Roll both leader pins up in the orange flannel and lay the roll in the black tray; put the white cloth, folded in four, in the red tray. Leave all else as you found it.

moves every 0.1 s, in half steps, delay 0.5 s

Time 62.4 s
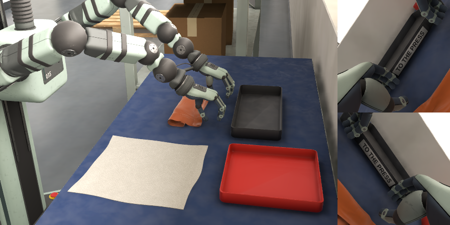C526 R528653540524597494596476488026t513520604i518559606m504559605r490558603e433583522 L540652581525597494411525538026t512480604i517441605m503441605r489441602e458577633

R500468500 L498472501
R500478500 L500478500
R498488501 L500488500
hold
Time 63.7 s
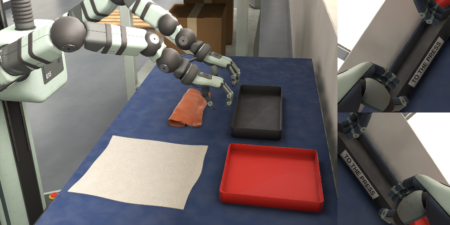C526 R530642540528596495595472489029t513519604i518560606m504560606r490560603e429578521 L541642581527596491413529540030t512482604i517439605m503439605r489439602e454570636

R408492546513492515500t500493500 L400492517497512521500
R408494546511492517500 L400492517497510521500
R410494546511490517500 L404492519496510519500
R422494538512492514500 L417494517497510517500
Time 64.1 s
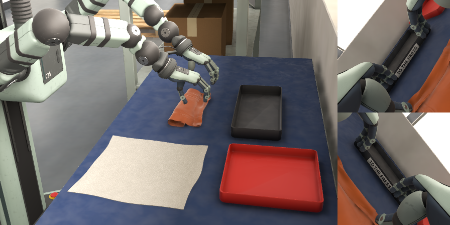C526 R513640549520598504598480493052t513507604i518572606m504572606r490572603e423572516 L522641584516598487413520545054t512494604i517427605m503427605r489427602e449562644

R436494531510494510500e485498486 L433496512497508514500
R464498517504496507500 L463496506498504508500
R489500505 L488498501
hold
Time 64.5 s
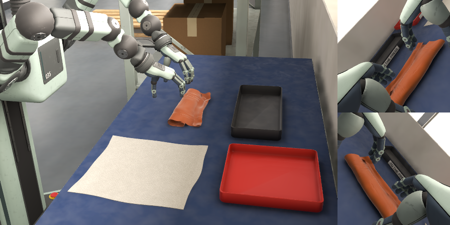C526 R490639561507599515600494499072t513497604i518582606m504581606r490582602e414566510 L497639588497599484415506552072t512503604i517418605m503418605r489418602e440553658

hold
L498498501 B501500500
B508500500
B520499500
